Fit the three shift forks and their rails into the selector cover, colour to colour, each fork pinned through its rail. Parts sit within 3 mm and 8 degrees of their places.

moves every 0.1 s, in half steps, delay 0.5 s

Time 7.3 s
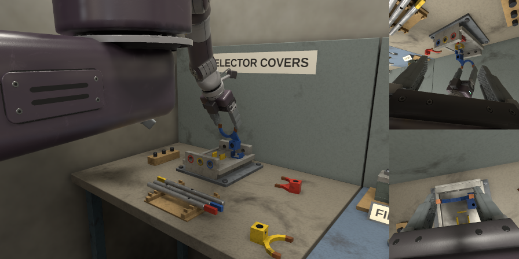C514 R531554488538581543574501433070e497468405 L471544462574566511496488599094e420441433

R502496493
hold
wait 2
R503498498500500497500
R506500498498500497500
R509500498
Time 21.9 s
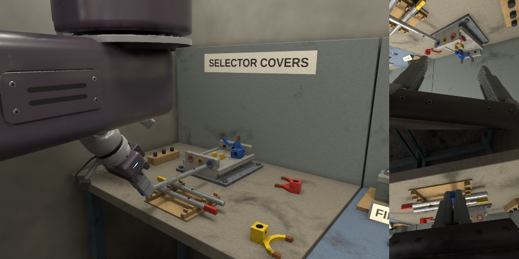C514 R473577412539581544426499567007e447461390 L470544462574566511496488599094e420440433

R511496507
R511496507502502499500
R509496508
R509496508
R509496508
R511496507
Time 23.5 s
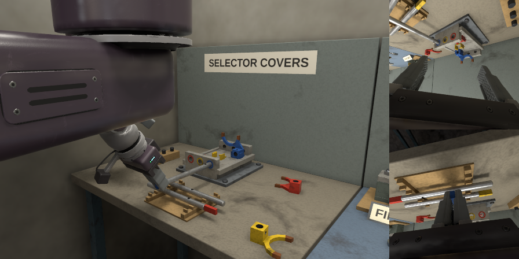C514 R482577421539581543426500567007e458461395 L470544462574566511496488599094e420440433

R531496534
R526496530
R521496524
R519496521
R519496521
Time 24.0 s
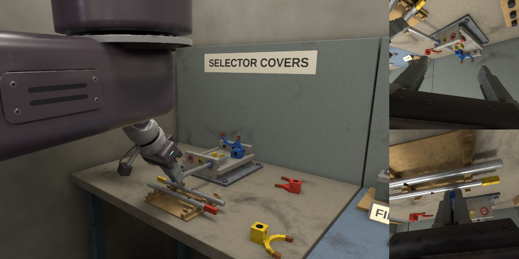C514 R492577431539581543426500567007e469461399 L470544462574566511496488599094e420440433

R521496524503498500500
R520496525
R517496522
R512496519
R508496514
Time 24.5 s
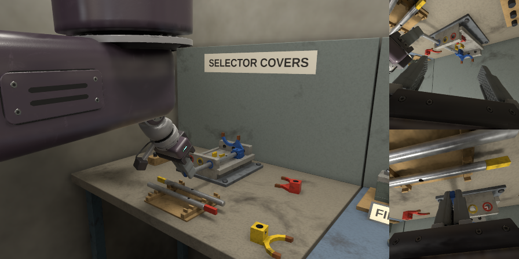C514 R499576439540581543426500568007e476462401 L470544462574566511496488599094e420440433

hold
hold
hold
R498496504
R502496509
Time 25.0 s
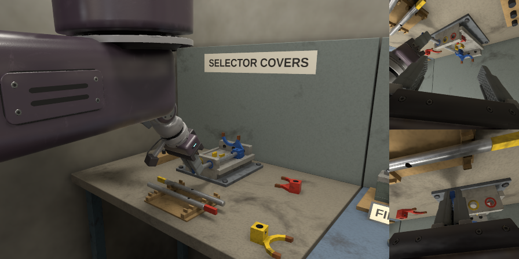C514 R504576444539581543426499568007e480462402 L470544462574566511496488599094e420440433

R504496512
R504496512
R503496510
R504496512
R504496512
R504496512
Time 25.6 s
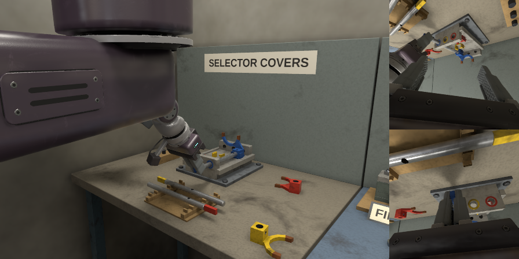C514 R505576445539581543426500568007e481463403 L470544462574566511496488599094e420440433

R504496515
R503496513
R501496512
hold
hold
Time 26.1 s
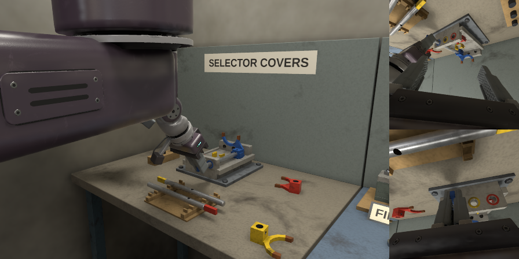C514 R507576447539581543426500567007e483463403 L470544461574566511496488599094e420440433

hold
R496498505500500500517 L499502508499492498500
R497498502 L499508521497484500460
L500518538496474501460
R501500494 L503526556494466502463
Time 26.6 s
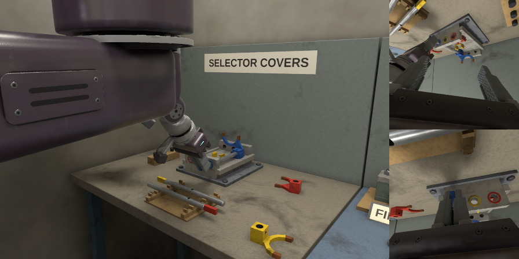C514 R509576449539581543426500568007e484463403 L470544461574566511496488599094e420440433

L505538572492458503500
R501496494 L507544583492452503500
R497482490 L507552591491448502500
R495466487500498500500 L507554591493448501500
R504452482503488500500 L507554581494454499500
R518444478507478502500 L510552571494462499500
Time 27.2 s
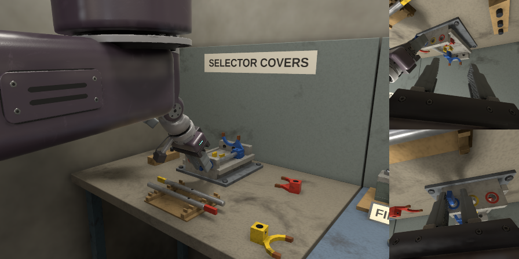C514 R508576450539581543426500568024e484463403 L470547468572567519482491598054e421444435

R540448476510468503500 L510546555496470501500
R557458479511460504540 L512540541498476501500
R568466480512456506540 L511530527500484500500
R574472481511454507540 L509522515500490500500
R573478483511456507533 L505510506
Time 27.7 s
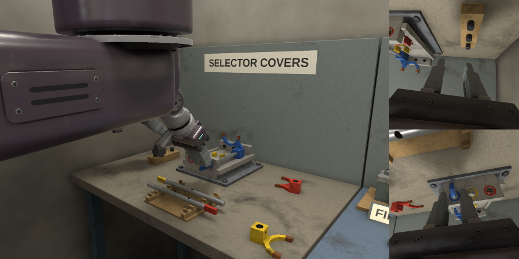C514 R508570448538581545424499565024e485457402 L473562493556570544440498580036e428460439

R572480485510456510500
R569484484510456510500
R569486484509458508500
R569488484507458509500
R572488485507456509500
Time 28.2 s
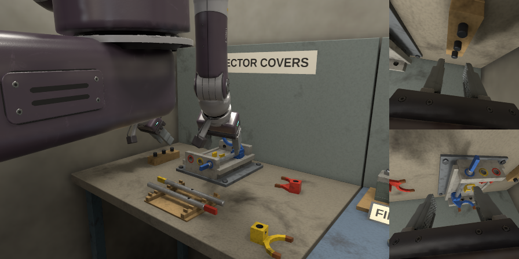C514 R523559442514577563406491533070e508447392 L476572504548571551426500568036e432473440

R572490482506456511500
R568490480506456511500
R556494481503462510500
R545496486502468509500
R527498489501476504500
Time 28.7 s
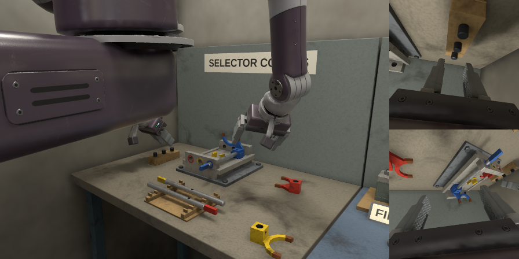C514 R543555438482571568402481493094e535450380 L476573504547571552426500567036e432474439

R512498493501484502500
R502496496501492502500
hold
hold
R497498500
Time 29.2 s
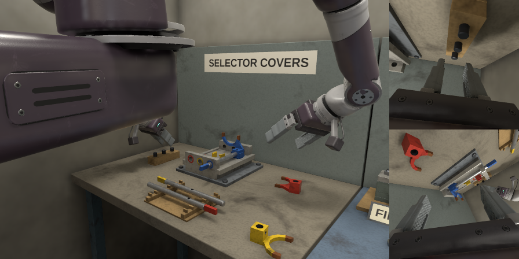C514 R560554433452565559413473458094e548466372 L476573504547571552426500567036e432474439

L500500500
L504508505
L507516509502500499500
L509520511
L508518507
L505514506
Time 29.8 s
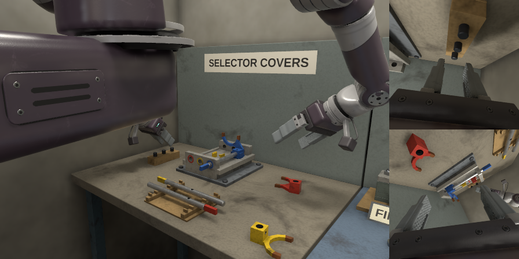C514 R562554432446564555417472452094e549472372 L476573504547571552426500567036e432474439

L504512505
L502508503
L501504502500500497470
hold
L499498498500500500500
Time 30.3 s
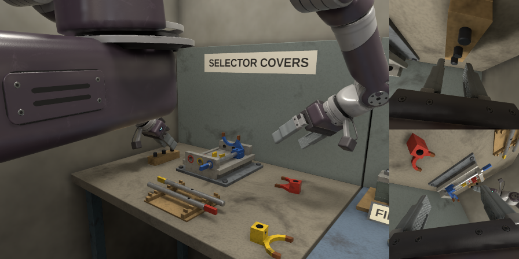C514 R562554433446564555417472452094e549472372 L478577507547571552426500567036e433480440

hold
hold
hold
hold
hold
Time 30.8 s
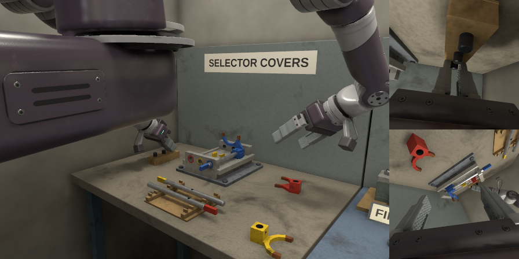C514 R562554433446564555417472452094e549472372 L479580508548571552426501567012e433483440

hold
L497486500
L499472498
L498462497
L501460494
L513450487
L529442475
L554438458
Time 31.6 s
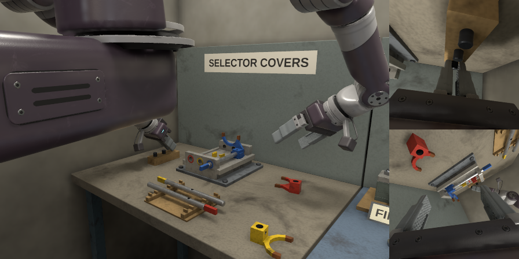C514 R562554433446564555417472452094e549472372 L479578508548571552426500567012e433483440

L576442441
L594452429500500500500
L603462424
L606474425
L604486429
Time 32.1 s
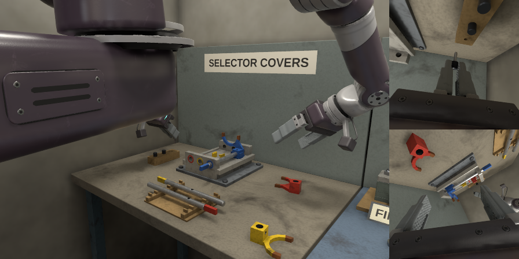C514 R562554433446564555417472452094e549472372 L484565505548571552426500567012e435470438

L600498437
L592510449
L575520467
L556528481
L536528495
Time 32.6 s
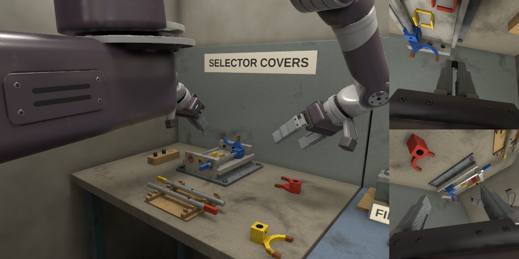C514 R562554432446564555417472452094e549472372 L510556486547571553426500567012e449462425

L520522502
L505510506
L497502502
hold
hold
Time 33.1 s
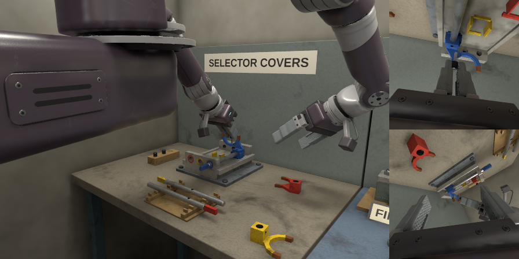C514 R562554432446564555417472452094e549471372 L531561476548571552426500567012e464468418

hold
hold
L493498501
L492496499
hold
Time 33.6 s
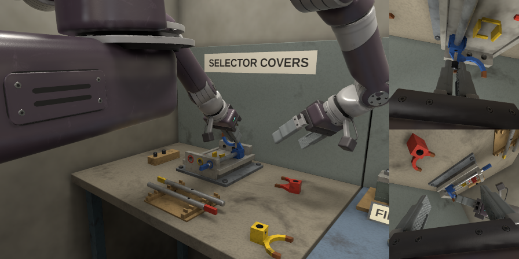C514 R562554432446564555417472452094e549471372 L534563477548570552426500567012e465474418

hold
hold
L497498500
L500500500
L503502500498500501500
L502504499
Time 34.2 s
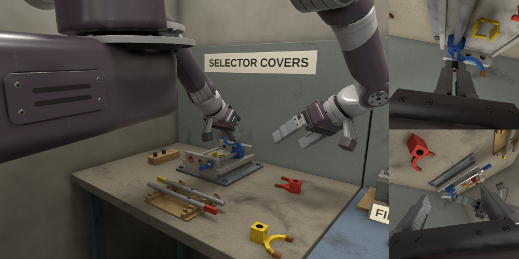C514 R562554432446564555417472452094e549471372 L533563477548571552426500567012e465473418

L499506498
L497508500
L496508501
L493510498
L492514496
L492518496
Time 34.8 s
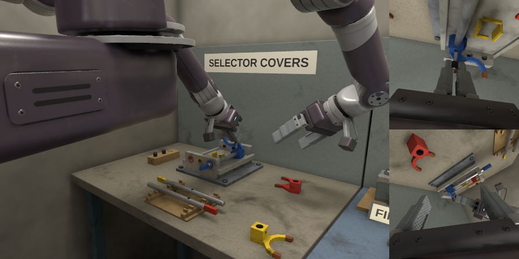C514 R562554432446564555417472452094e549471372 L534564478547571552426500567012e465475418

L497498500500500500500
hold
hold
L493498498
hold
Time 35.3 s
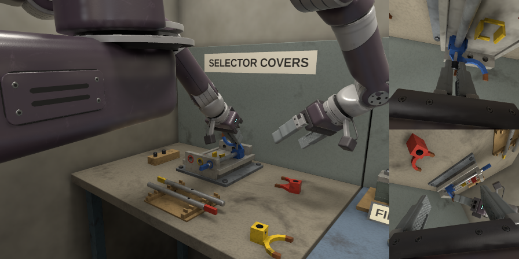C514 R562554432446564555417472452094e549472372 L535565478548570553426500567012e465477418

hold
L495492496
L495486496
L496486498
hold
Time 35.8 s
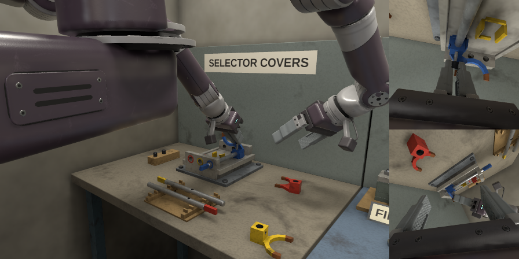C514 R562554433446564555417472452094e549472372 L535565478548570553426500567012e465477418

hold
hold
L494498499
L496502501502500496500
L496506501501500494500
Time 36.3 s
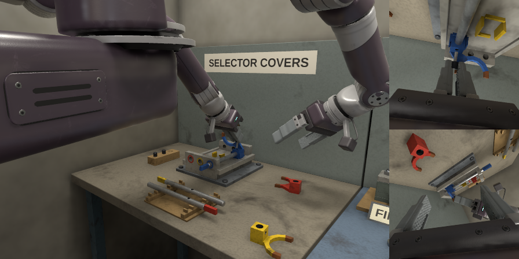C514 R562554432446564555417472452094e549471372 L535564478548570553426500567012e466475418

L494506499
L496508498
L496508498
L496508498
L495508496
L495508496
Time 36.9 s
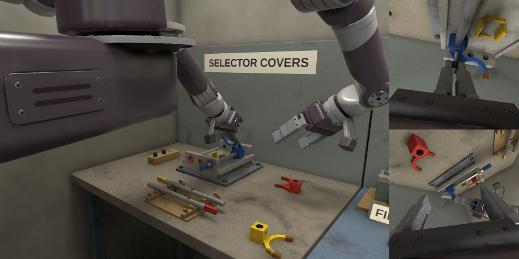C514 R562554432446564555417472452094e549471372 L535564479549569553426501567012e465477418

L496506498
L496506498
L496508498
L496510498
L496512498
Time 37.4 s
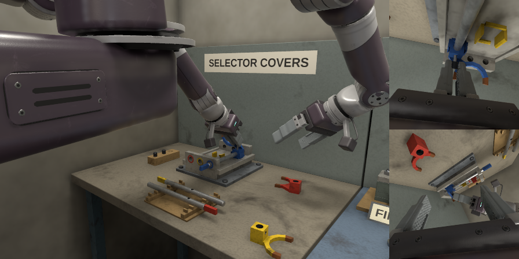C514 R562554432446564555417472452094e549471372 L535567479549569553426502567012e465480418

L496514498
L497500500500500500500
hold
L497498500
hold
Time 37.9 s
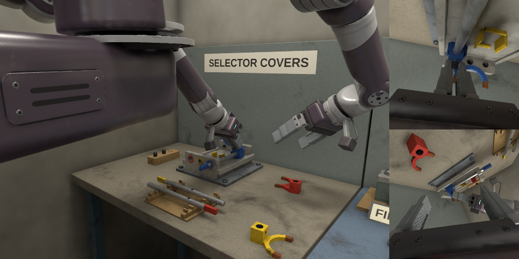C514 R562554432446564555417472452094e549472372 L535569479549569553426501567012e465482418

hold
hold
hold
L496502498498502501500
L495506496
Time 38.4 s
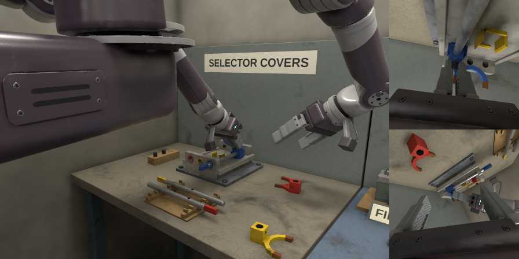C514 R562554433446564555417472452094e549472372 L535569479549568554426501567012e465482417

L495512496
L495516496
hold
L496500498498500501500
hold
hold
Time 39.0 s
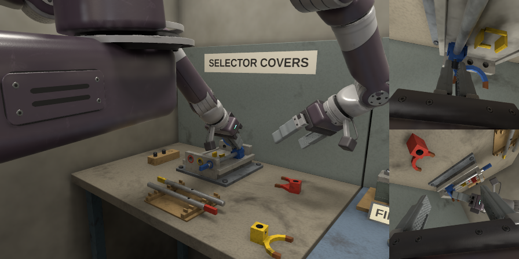C514 R562554432446564555417472452094e549472372 L535569479550569553426501567012e465482418

hold
hold
hold
L494500499497500500514
hold
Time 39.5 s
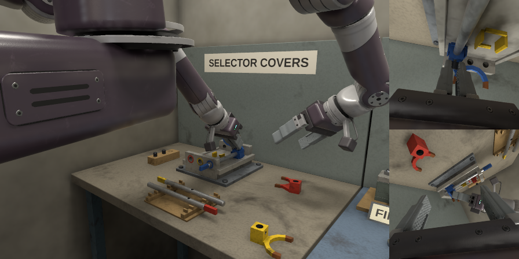C514 R562554433446564555417472452094e549472372 L535569478549568554426501567012e465482417

L494498499
hold
L495496496
hold
L495496496
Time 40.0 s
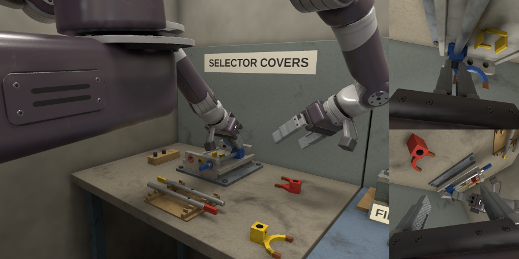C514 R562554432446564555417472452094e549472372 L535569478549569553426501567026e465482418

hold
L491490495
L487480490
L486472488
L486472488
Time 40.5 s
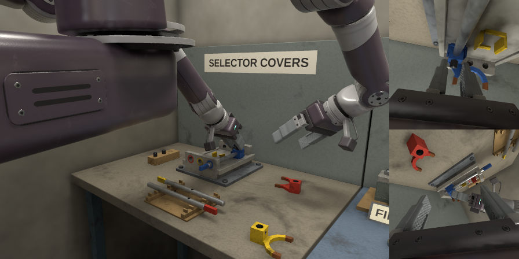C514 R562554432446564555417472452094e549471372 L535569478549569553426502567026e465482418

L488478491
hold
hold
hold
L496498498 B500500504
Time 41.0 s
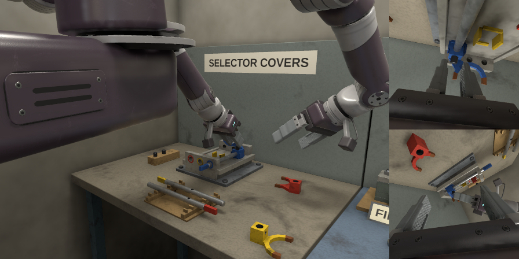C514 R562554432446564555417472452094e549471372 L533566477549569553426502567026e464477417

B500500516
B500500532
B500500547
B500500558
B500500566
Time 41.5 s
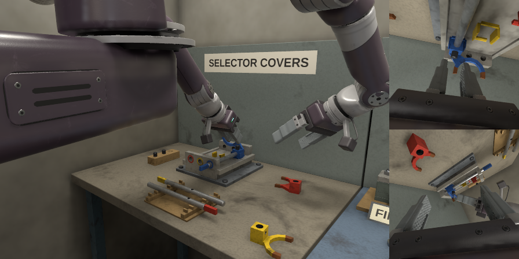C514 R562554433446564555417472452094e549472372 L533563476549569553426502567026e464474417

B500500568
B500500566
B500500560
B500500549
B500500534
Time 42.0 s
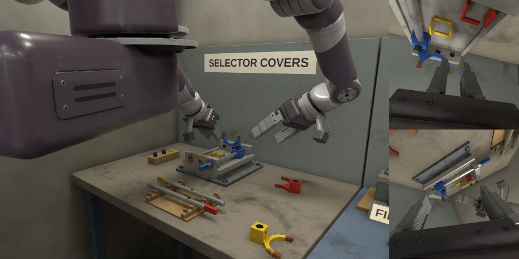C514 R551554446441564549423472443094e543471387 L517563486543569558419501559026e453474420

B500500517
hold
hold
hold
hold
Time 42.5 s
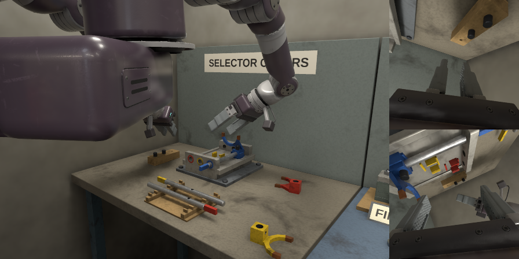C514 R519554471430564532440472425094e529471410 L476563502528569567407502537026e433474422

hold
R494490485498500494500 L497496497500504500500
R493482467495498491492 L500496492500510500500
R491474438493498483500 L500494485502516499500
R490470413490498478500 L499494482500520500500
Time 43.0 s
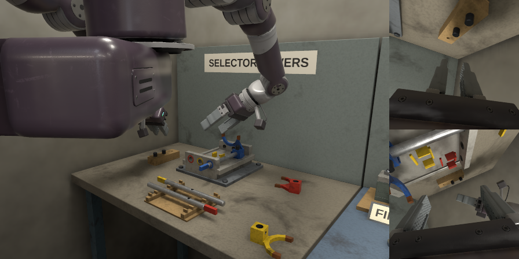C514 R516554474429564530442472424094e527472413 L472563503525569568406502534026e431474422

R494468388488496472500 L499494480500522500500
R500472371485494469500e493438483 L497494476500522500500e481500493
R507480361482494466500 L500494469501528502500
R513486359481494462500 L505492459500538500505
R517492360481492462500 L504490441500550500500
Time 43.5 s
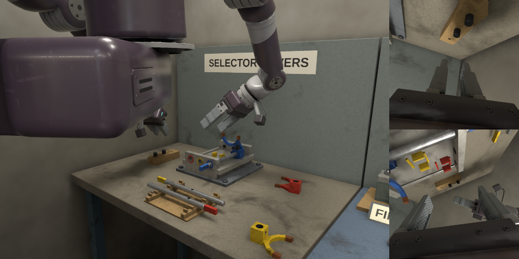C514 R515551467434569528440474424086e526460412 L472563502530569566408501540026e429474421

R522500363481492462500e490444465 L501490427501562502500e489474513
R530508361481492460500 L500488419501568502500
R533516366479494462500 L498488418500568500500
R532522390483496467500 L497492428500558500500
R528522415484496473500e505502496 L499492442500548500500e488486518
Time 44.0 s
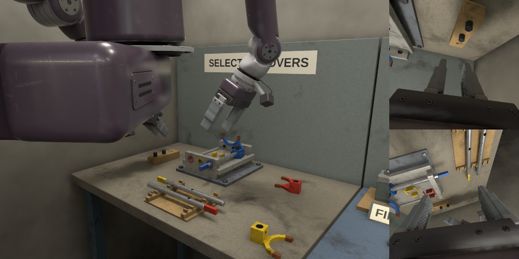C514 R515545438453587518437481425086e522432400 L472562496542569559419500558030e425470421

R526524428487496477500 L499494451502542499500
R531534423488496472500 L497492445502546499500
R541554401482494466500 L496488433502558499500
R550568397478494465500 L494488425502564499500
R553576415481494468500 L492488427502562499500
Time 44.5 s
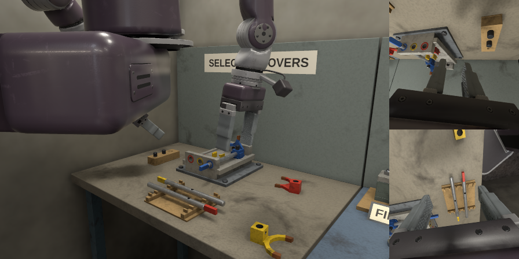C514 R523548401486599500436491424086e522423391 L472559475567570525466499594031e418462425

R547574439486496473500 L493490438502554499500
R537568463490498478500 L493492452501544498500
R526558480493498483500 L494494464501534498500
R514542490495498491500 L496496478500524500500
R507524496498500494500 L497496488500516500500
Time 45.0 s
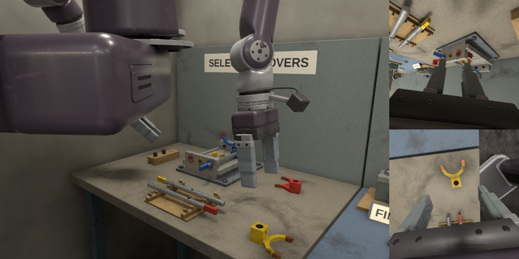C514 R534560379512598487438497422086e534434394 L472557460571570493512497599031e416459427

R503510497
Re491500498
R498498499500500500500
hold
hold
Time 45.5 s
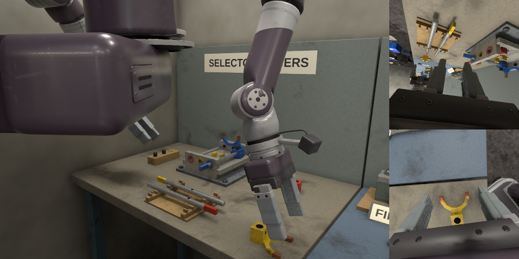C514 R543576370528594479440500420086e542456396 L470556448564570469547496588031e417460428

hold
hold
R496498499 L501498498
hold
hold
